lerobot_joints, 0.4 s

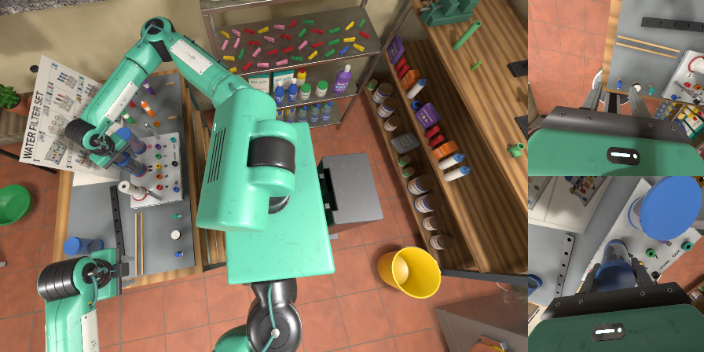R joints 90 53 -94 109 -92 86 -82, 556 -261 1035, 0 0 -100, -67 -74 0, 56. L joints 93 38 -82 121 -84 97 89, 466 119 1129, 0 0 -100, 11 -99 0, 50. Torso joints 715. Base. Camera 73 113 1836, -2 -31 -95, -99 10 -1
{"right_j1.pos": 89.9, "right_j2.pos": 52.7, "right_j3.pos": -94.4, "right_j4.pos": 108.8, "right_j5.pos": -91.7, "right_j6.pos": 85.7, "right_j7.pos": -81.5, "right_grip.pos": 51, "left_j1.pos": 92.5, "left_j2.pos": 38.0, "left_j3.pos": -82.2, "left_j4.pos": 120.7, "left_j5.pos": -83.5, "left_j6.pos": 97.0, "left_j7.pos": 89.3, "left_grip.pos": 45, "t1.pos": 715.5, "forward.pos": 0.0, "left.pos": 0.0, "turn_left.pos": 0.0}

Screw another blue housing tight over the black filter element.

{"right_j1.pos": 89.6, "right_j2.pos": 52.8, "right_j3.pos": -94.2, "right_j4.pos": 109.4, "right_j5.pos": -91.9, "right_j6.pos": 85.8, "right_j7.pos": -32.0, "right_grip.pos": 42, "left_j1.pos": 92.6, "left_j2.pos": 38.1, "left_j3.pos": -82.2, "left_j4.pos": 120.8, "left_j5.pos": -83.5, "left_j6.pos": 97.0, "left_j7.pos": 89.4, "left_grip.pos": 45, "t1.pos": 715.3, "forward.pos": -0.1, "left.pos": 0.0, "turn_left.pos": 0.0}
